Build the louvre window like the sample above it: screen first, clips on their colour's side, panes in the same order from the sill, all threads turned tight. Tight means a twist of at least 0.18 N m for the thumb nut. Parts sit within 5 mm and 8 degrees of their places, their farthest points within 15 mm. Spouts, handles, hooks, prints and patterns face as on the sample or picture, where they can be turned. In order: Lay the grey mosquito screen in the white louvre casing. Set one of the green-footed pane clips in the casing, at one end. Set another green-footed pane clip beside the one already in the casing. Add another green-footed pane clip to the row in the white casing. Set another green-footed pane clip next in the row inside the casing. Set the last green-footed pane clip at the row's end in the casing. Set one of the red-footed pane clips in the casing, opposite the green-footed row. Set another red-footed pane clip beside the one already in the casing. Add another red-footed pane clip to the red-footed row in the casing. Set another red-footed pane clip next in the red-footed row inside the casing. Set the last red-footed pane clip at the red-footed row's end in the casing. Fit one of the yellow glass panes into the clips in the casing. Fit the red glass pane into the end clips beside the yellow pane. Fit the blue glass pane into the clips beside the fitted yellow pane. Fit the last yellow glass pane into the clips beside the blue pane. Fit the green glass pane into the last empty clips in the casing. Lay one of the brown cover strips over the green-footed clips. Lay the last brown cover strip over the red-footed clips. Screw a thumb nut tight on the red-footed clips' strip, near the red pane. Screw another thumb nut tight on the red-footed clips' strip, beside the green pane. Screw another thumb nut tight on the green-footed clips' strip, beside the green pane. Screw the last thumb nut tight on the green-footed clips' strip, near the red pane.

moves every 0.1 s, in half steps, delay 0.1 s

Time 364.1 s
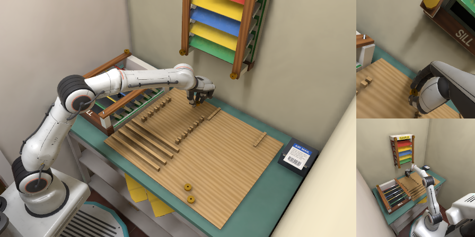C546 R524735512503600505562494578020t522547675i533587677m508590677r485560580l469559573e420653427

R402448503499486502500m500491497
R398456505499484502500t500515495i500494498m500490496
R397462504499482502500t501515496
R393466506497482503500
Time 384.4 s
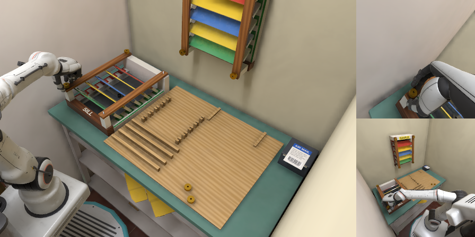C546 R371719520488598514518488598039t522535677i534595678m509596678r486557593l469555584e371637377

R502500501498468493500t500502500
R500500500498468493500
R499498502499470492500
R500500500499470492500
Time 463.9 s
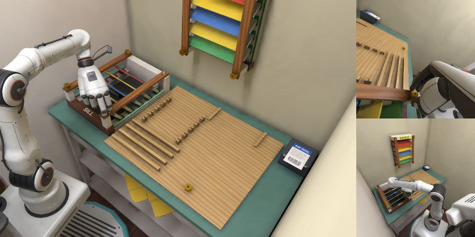C546 R424719478504600494541493409016t515546675i533579676m508587679r485561579l469559572e377635413

hold
hold
Rt513525492i498491497m501483493
Rt504508498i499497499m501494498
Rt500499500i500501500m499500500
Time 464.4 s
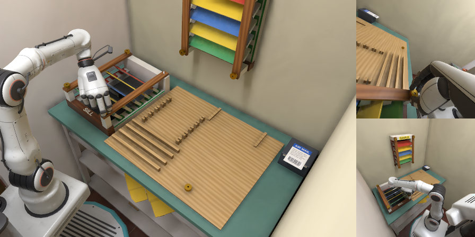C546 R424719478503600495540494409016t516546675i534579677m508587679r485561579l469559572e377635413

Rt500499500m499501500
Rt501499500i500502500m499501500
Rt501499500i500503500m500502500
Rt502495500i500509500m500505499r500499502l500499502
Rt504492501i500515501m501507499l501496504
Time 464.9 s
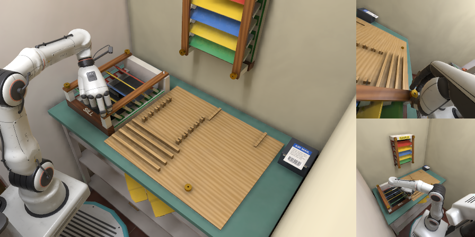C546 R424719478503600495540494408022t515543675i534582677m506590679r485561579l469559572e377635413

Rt505494501i500511501m502505499r500497508l500499506
Rt504498501r500498505l502497506
Rr500498509l501499507
Rr500499507l501499506
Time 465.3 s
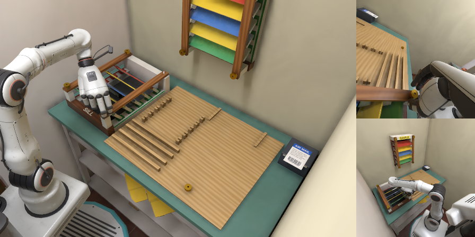C546 R424719478503600495540494408038t520536676i534595678m508596678r486558586l469556579e377635413

Rr500499506
Rl501500502
Rl501500501
R500500500500498500500t501500500
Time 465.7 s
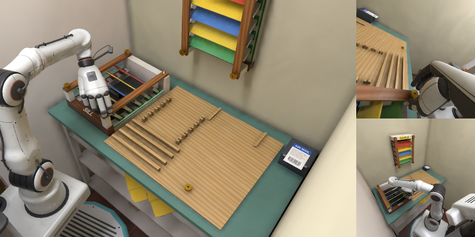C546 R424719478503600495540494408037t521537676i534595678m508596678r486557593l470555584e377635413

R498500499500486500500
R498500496500472500500
R498498496500468500500
R498498499500468500500
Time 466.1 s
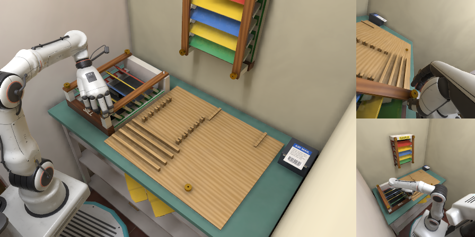C546 R424719478504600495555494416037t521537676i534595678m508596678r486557593l470555584e375635408

R498500499500466500500
R498500496500468500500
R497498497501468498500
R498498499501468498500
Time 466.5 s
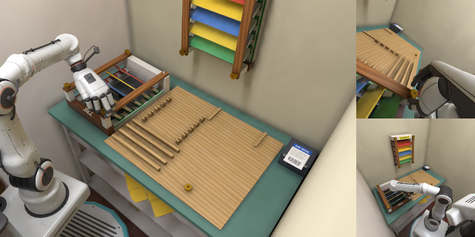C546 R424719478505600496574493433037t521537676i534595678m508596678r486557593l470555584e373634400

R500500497500468500500
R500500497500468500500
R497498497500466500500
R497498497501468498500
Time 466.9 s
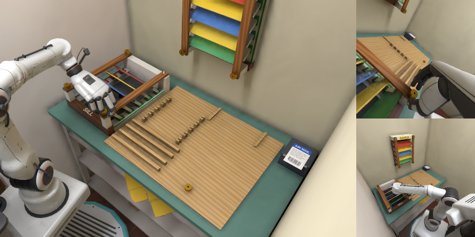C546 R423719477506600497587493451037t521537676i534595678m508596678r486557594l470555584e372634393

R500500497503468500500
R500500497502468501500
R500498497500468500500
R498498499501470498500
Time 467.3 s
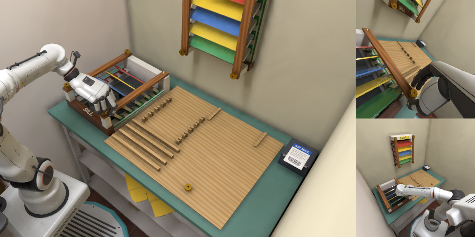C546 R423719477507600499597493477037t521537676i534595678m508596678r486557593l470555584e370636381

R498500499501480498500
hold
hold
Rt500502500i500498500m501498500
R498498499t500504500i499499500m500499500
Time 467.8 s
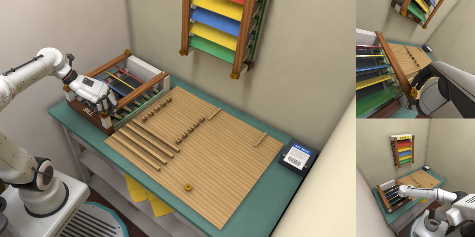C546 R423719477507600500599493486037t521537676i534595678m508596678r486557594l470555584e369637377

Rt501513497i499495499m500494498r500501497l500501498
Rt500501500i499500500m500499500r500500501l500500501
Rt500508498i500496499m500495499r500500498l500500498
Rt501514496i499493498m500493498r500500496l501501496
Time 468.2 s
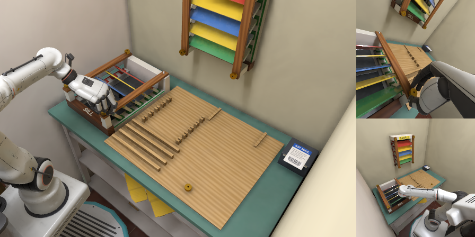C546 R422719477508600500599493486026t522545675i533592677m509591677r486557592l469556583e369637377

Rt502526491i499487496m499487495r500500496l501501496
Rr500500496l501501496
R503498500500504500500t502524492i499489497m500489496r500501496l501501497
R503498500500516500500r500501496l501501497
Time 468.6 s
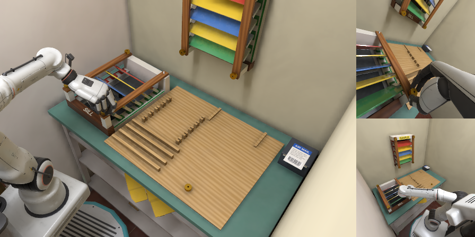C546 R422719477507600500599493486019t522548674i533588676m508588676r486557589l470557580e369637377

R503498500500530500500t502524492r500501496l500501497
R503498500500538500500r500501496l500501497
R503498500500538500500t504524492m499489496r500501496l500501497
R501498498499540502500t506524492r500501497l500501497
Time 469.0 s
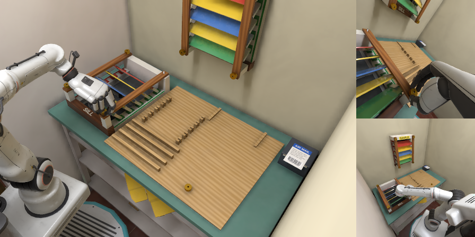C546 R422719478507600499593493464018t518548675i534586676m509588677r486558583l469558575e371635387

R503498497499542502500
R503500497500542500500t510524492m499488495r499502498
R501500496500540500500
R501498496499540502500t514525492r499502499
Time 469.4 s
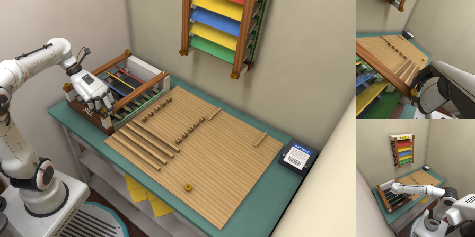C546 R423719478506600497579493439018t515548674i534586676m509588677r486560580l469559572e373634398

R503498497499540502500
R501498498500540500500
R504498498500540500500t515525491i497489497m500492496
R504498498500540500500
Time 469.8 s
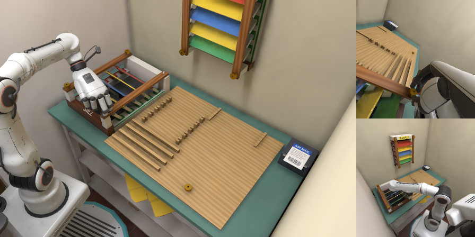C546 R422719477505600496558494419016t514549674i535587677m508585676r485561580l469559572e375635407

R504498498500538500500t518525491i496488496m500493497
R504500498499526502500
Rt520525491i496487496
hold
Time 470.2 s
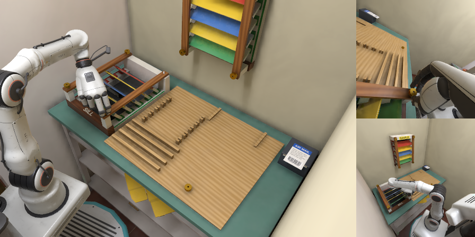C546 R422719478503600494540493409016t513549674i534587677m508585676r485561580l469559572e376635412

hold
Rt511513497i498493498m500496499
Rt499500500i500500499m500499500
Rt500499500i500501500m500501500
Rt501499500i500502500m500502500
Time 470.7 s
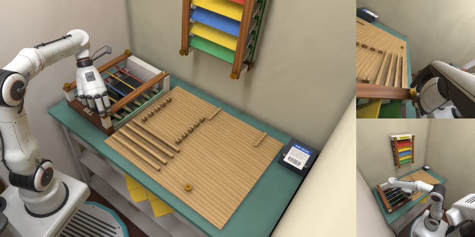C546 R423719477503600494540493408019t511547675i535588677m508586676r485561580l469559572e376635413

Rt502498500i500502500m500503500
Rt502498500i500503500m500503500
Rt506492501i499507501m500506501r500497504l501498504
Rt509491501i499506501m501506501r501495505l500498504
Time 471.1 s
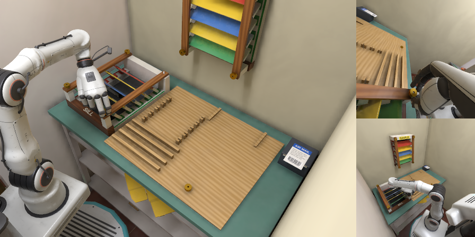C546 R423719477503600494539493408024t512545675i535591677m508589676r485561580l469559572e377635413

Rt507493502i499503501r500498508l501497508
Rt504498501m501503501r500499505l500499505
Rr500500504l501500505
Rm500501501r500500503l501500502
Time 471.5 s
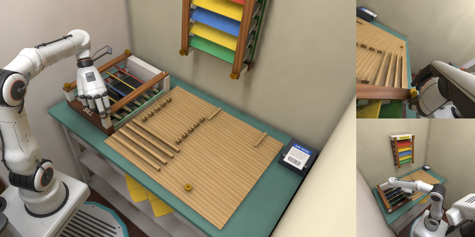C546 R423719477503600494539493408037t521537676i534595678m509595677r486557588l469556581e377635413

Rr500500503l501500502
Rr500500503l500500502
Rr500500503l500500502
R501486498
R503466497l501499501
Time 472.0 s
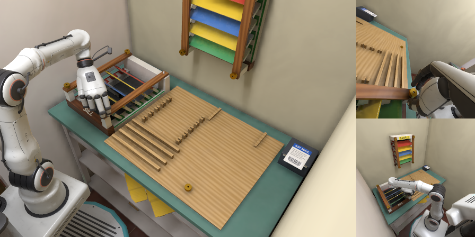C546 R423719477503600494539493408037t521537676i534595678m509595678r486557593l469556584e377635413

R517462483500498500500t500497500i500503500m500503500r500500501
R544474461500496500500
R568486442500492500500
R578494432500490500500
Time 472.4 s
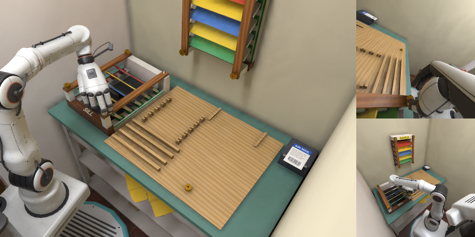C546 R429712472503600494541494409042t521535676i534598678m509598678r486557594l470555584e376635406

R583498426501490498500
R582502427500490497500
R582504427498488499500
R585508427498486499500
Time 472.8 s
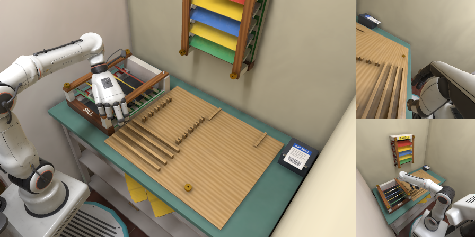C546 R445712459502600496548495412043t521535676i534598678m509598678r486557594l470555585e373634400

R585510427500486497500
R581512429498486496500
R581514429498486496500
R584518429500486497500
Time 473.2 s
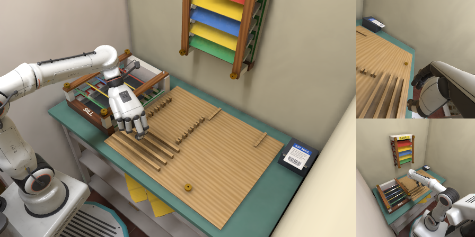C546 R466715441502600496558495419043t521535676i534598678m509598678r486557594l470555585e370634396

R584520429501486496500
R581522429499486494500
R582526427498486496500
R580528433498488496500
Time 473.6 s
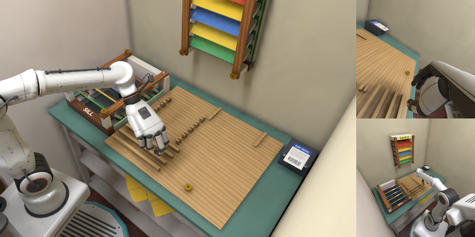C546 R485720426502600497567496425043t521534676i534598678m509598678r486557594l470555584e372634398

R580532433499488494500
R578538432499488494500
R572540437500490497500
R567542443500492497500
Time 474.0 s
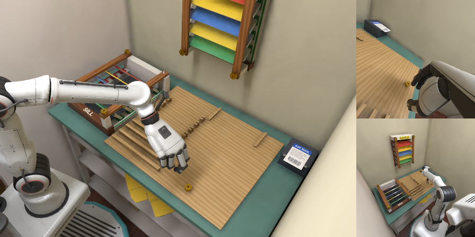C546 R500726413503600497573496431043t521534676i534598678m509598678r486557594l470555584e378634400

R554542456498494496500
R534542471499496494500
R518536484
R507528495
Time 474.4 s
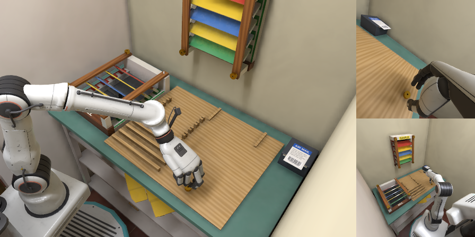C546 R512736403503600498576496435043t521534676i534598678m509598678r486557594l470555584e388635402

R502518501
R499508502498500499500
hold
hold
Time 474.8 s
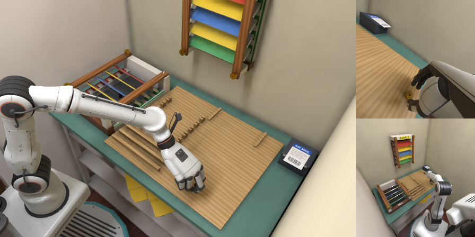C546 R513740402504600497576495435043t521534676i534598678m509598678r486557594l470555584e390636402

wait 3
R499498502
hold
R497498500
R497498500
hold
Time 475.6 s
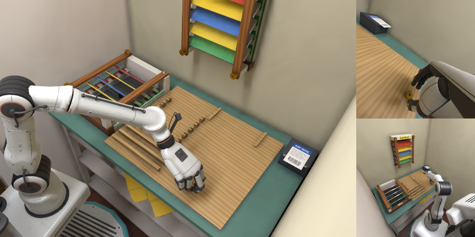C546 R513740402505600497576494435043t521534676i534598678m509598678r486557594l470555584e390636402

R499500502
R500512500
R498526499
R498534499
R498532499
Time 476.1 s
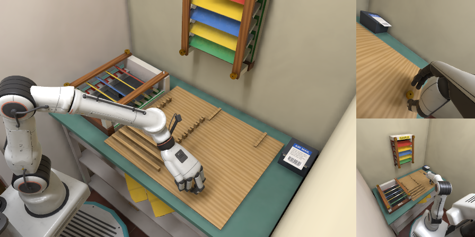C546 R513743403505600497576495435043t521534676i534598678m509598678r486557594l470555584e391636402

R500526500
R499516502
R499506502
R497506500
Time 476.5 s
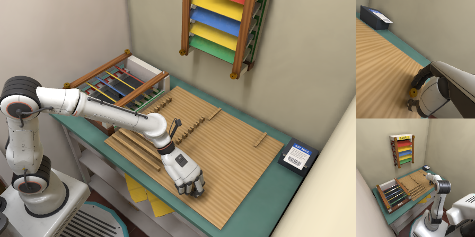C546 R513748403505600497576495435043t520535676i534598678m509598678r486557594l470555584e393637403

Rt502500501
hold
Rt501502501i500497500m500497500
R498502499t501503500i500498500m500498500
R500498500t501508498i500495499m500495499r500501497l500501497
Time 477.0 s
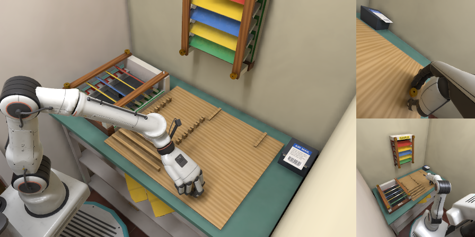C546 R513748403504600498576495435041t521536677i534598678m509598678r486557594l470555584e393637403

R500498500t502515497i499493499m500493498r500500496l501500496
Rt502518496i499491498m499491497r500500496l501501496
Ri499493499m499493498r500500496l501501496
Rt500511497i499493498m500493498r500500496
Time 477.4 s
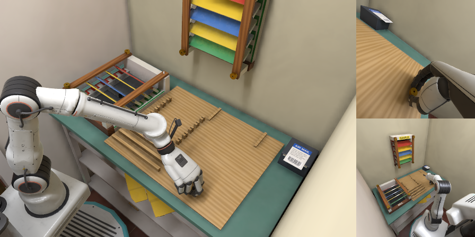C546 R513748403504600497576495435021t523548675i533590677m509591676r486557590l470556580e393637403

Rm500493498r500501496l500501497
Rt500511497i499493498m500493498r500501496l500501497
Rt501512497r500501496l500501497
Rm500493498r499501496l500501497
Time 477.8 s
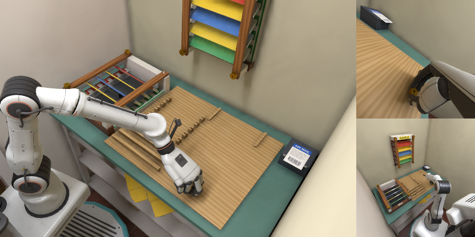C546 R513748403505600497576495435021t522548675i533589677m509590677r486558585l470558577e393637403

Rt501513496r499501497l500501497
hold
R497496500t501514496i500493499m500492498r500502498
R496478502
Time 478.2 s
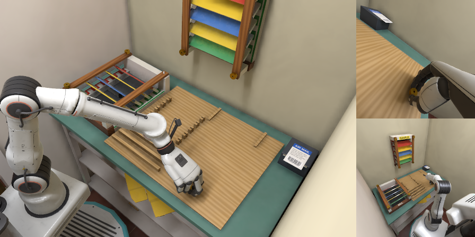C546 R513748403505600497576494435020t522548675i533589677m509590677r486559581l469559573e393637403

R491460508500498500500
R472456529500490500500t501515496i499492498m499491497r499502499
R453464552500482500500
R443468570502478501500
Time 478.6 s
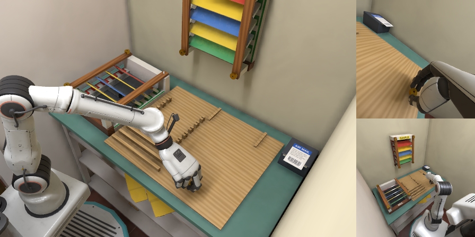C546 R510741405505600497578494438020t522548675i534588678m509589678r486560580l469559573e387635402

R442470581500474503500
R441472589500470503500
R443474590500470503500
R447474591502470504500
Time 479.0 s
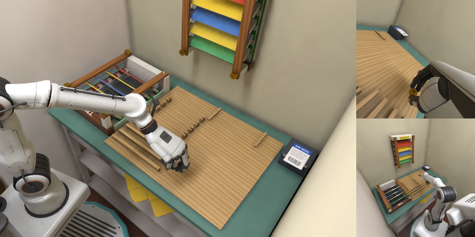C546 R498735422505600497589494454020t522548676i534588678m509589678r485561580l469559573e374634399

R453474593503466503500
R456474593503464503500
R457474594502464504500
R461472599503464503500
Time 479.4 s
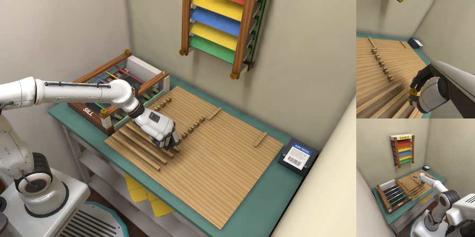C546 R487729442505600498597494477020t522548676i534588678m509589678r485561580l469559573e367634395

R465474600503464503500
R467474602503462503500
R471476600503462503500
R475474601503462503500
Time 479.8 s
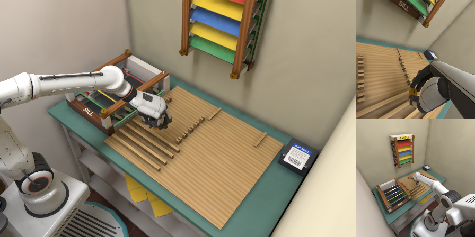C546 R478723464505600499600495504020t522548676i534588678m509589678r485561580l469559573e367634393

R478474603503462503500
R482476604504462501500
R488478604504462501500
R492478605504464501500
